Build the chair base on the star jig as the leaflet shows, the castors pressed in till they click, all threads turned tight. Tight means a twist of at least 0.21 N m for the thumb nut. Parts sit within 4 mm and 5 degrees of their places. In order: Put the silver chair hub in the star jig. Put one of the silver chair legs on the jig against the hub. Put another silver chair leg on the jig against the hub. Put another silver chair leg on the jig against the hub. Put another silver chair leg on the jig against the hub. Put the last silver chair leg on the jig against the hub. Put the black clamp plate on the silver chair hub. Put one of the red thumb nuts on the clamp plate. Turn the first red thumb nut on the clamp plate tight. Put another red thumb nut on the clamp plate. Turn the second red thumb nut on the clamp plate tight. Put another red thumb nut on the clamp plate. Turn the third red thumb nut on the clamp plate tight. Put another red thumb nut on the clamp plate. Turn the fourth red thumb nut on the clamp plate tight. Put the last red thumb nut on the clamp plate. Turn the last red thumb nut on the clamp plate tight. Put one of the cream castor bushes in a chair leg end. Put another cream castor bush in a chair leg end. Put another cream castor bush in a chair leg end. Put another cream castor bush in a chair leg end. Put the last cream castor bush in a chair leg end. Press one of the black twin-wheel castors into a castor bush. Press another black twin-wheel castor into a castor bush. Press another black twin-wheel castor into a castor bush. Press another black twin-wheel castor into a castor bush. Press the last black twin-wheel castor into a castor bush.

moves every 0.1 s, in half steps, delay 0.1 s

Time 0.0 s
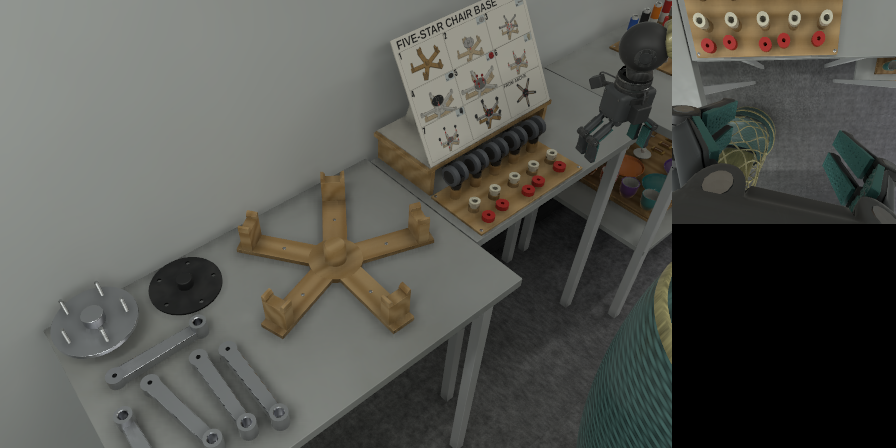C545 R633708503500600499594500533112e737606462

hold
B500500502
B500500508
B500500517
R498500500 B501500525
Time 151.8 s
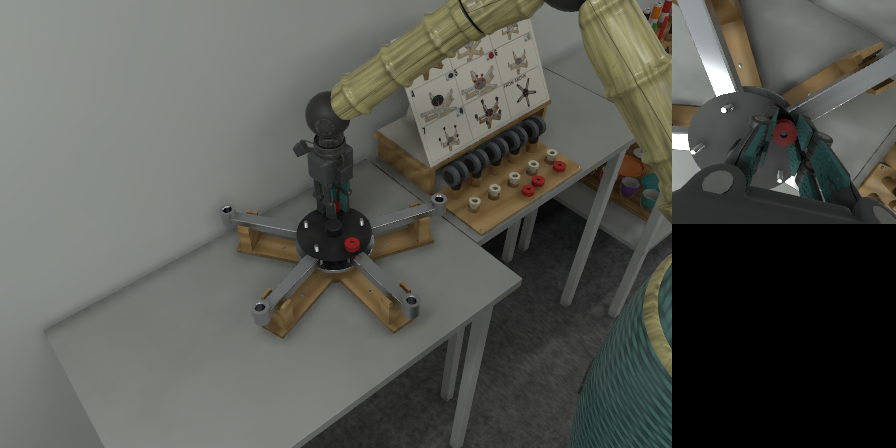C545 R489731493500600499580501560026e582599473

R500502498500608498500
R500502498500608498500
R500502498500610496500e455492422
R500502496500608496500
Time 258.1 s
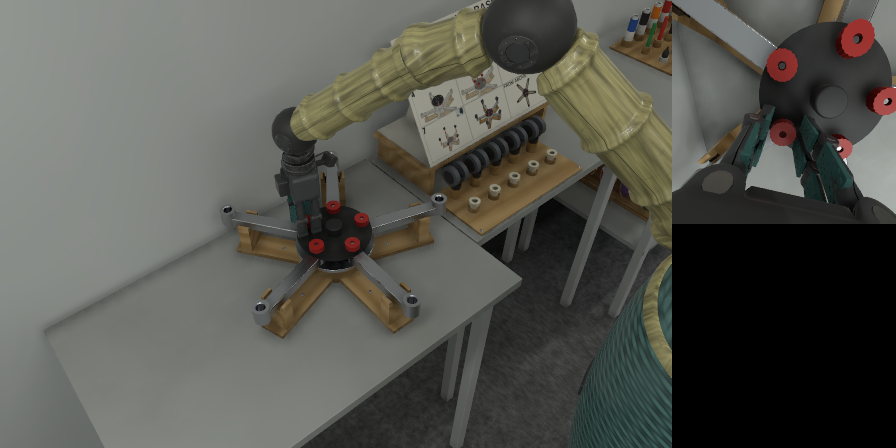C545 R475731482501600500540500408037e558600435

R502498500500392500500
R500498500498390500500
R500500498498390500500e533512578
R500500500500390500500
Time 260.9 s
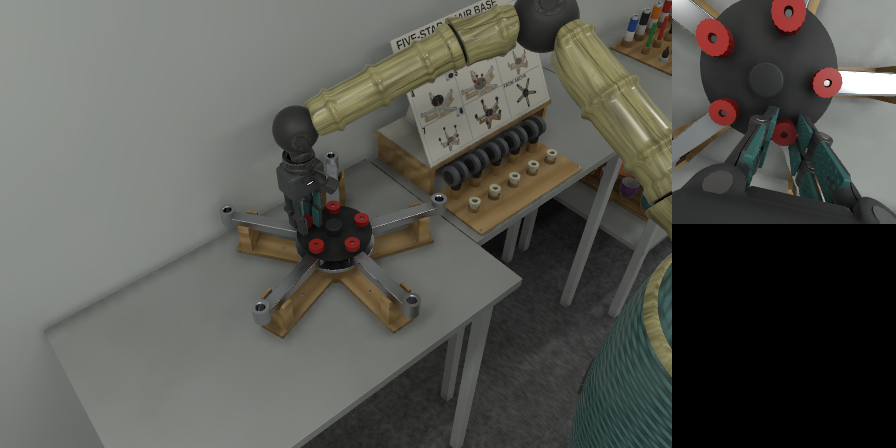C545 R475731482501600500424500435026e586636507

R500500500500558500500
R502500500500582500500
R502500500500600500500e493466477
R502500500500608500500
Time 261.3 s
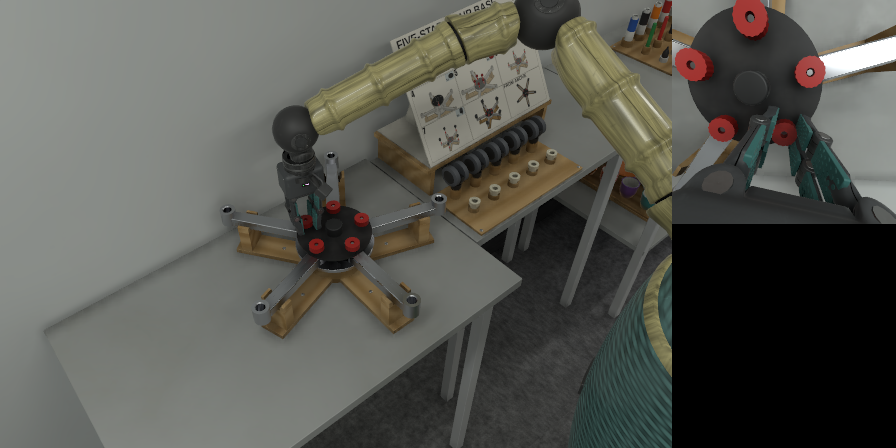C545 R475731482500600500405500468026e586632505

R502500500500610500500e490462469
R500500500500610498500
R500500500500610498500e486462464
R502500500500610500500
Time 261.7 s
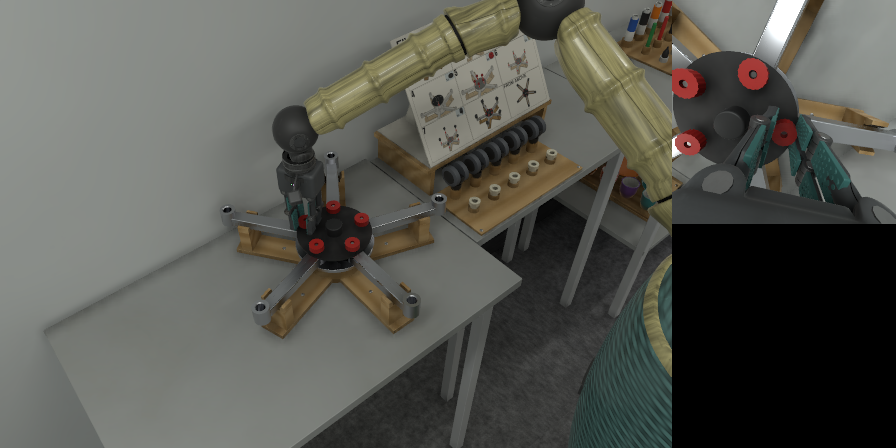C545 R475731482501600500412501548026e583624498

R502500500500610498500e485460456
R502500500500610498500
R502500498500608498500e482462450
R500500498500606498500
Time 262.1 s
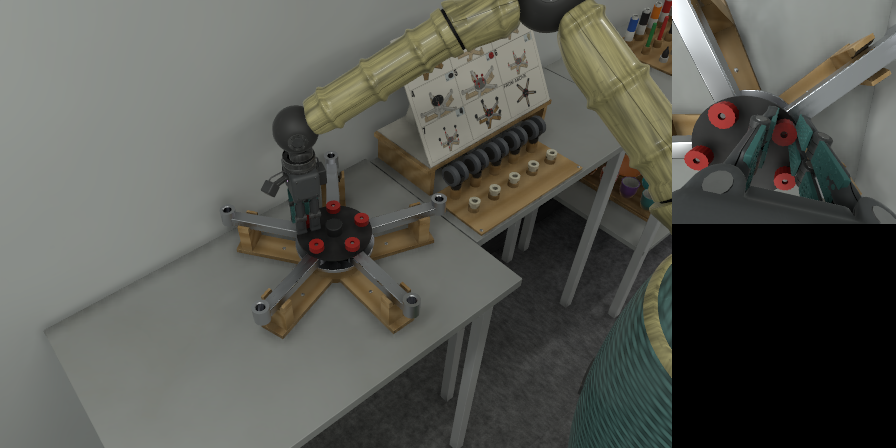C545 R475731482500600500477500597026e580615489

R502502498500608498500e477464443
R502502498500610498500
R502502498500610498500e473468438
R502502498500610498500
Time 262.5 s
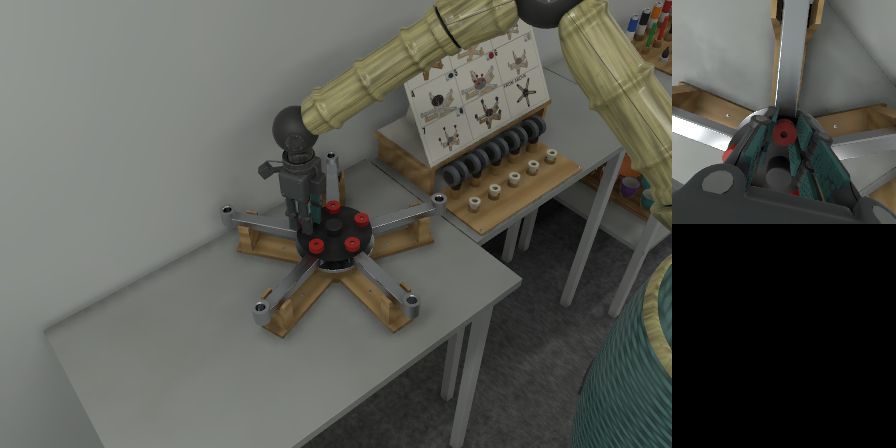C545 R475731482500600500555500583026e576607476

R502502498500608498500
R502502498500608498500e470478430
R502502498500608498500
R502502498500608498500
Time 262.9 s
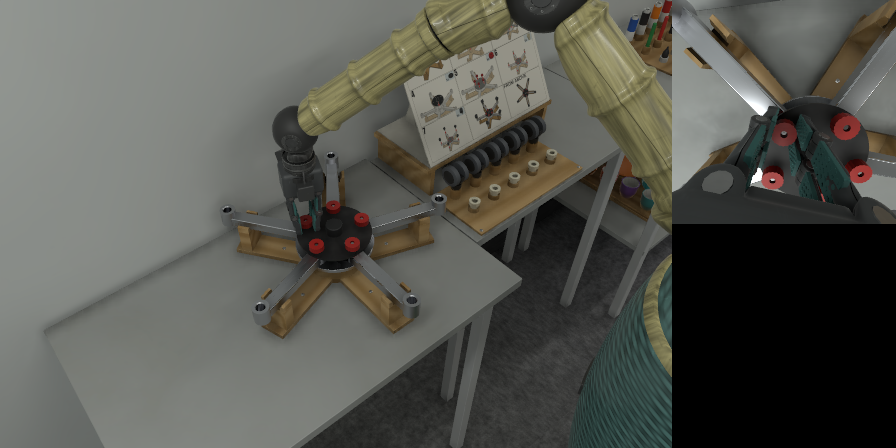C545 R475731482500600500599500515026e570602462

R500502498502608498500e467490424
R500502498502608498500
R502502498500608498500
R500502498500598498500
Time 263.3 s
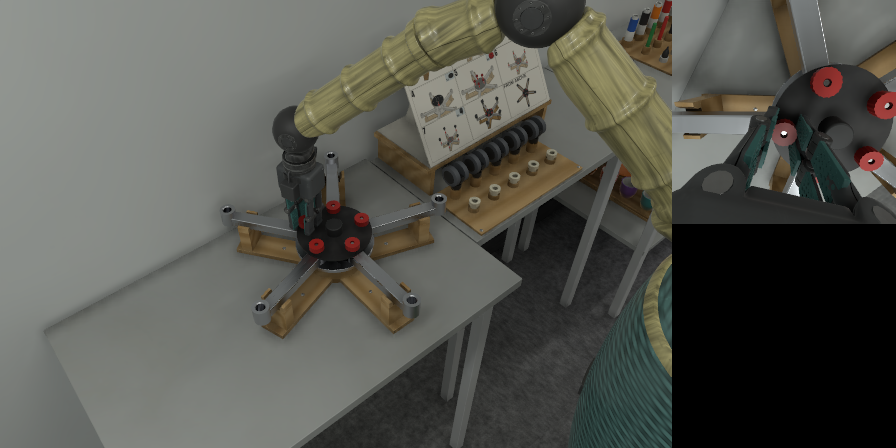C545 R475731482500600500579500438026e563599446

R500502498500582498500
R500502498500552498500
hold
hold
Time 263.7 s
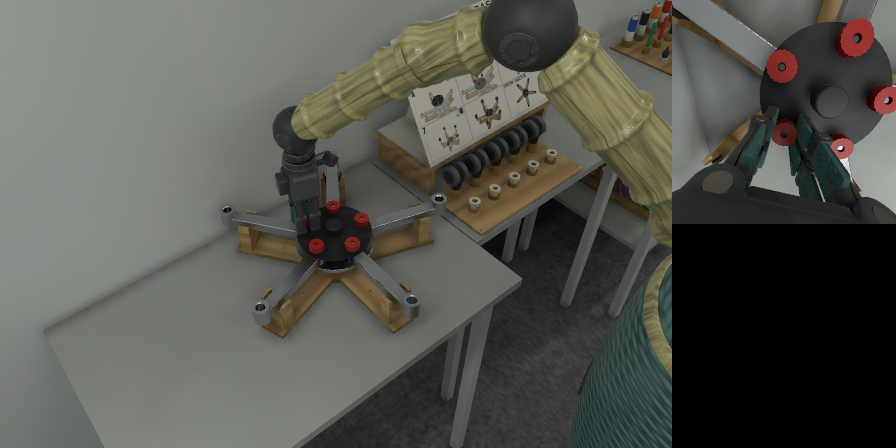C545 R475731482500600500530500405026e557600434

R502502498500500498511
hold
hold
hold
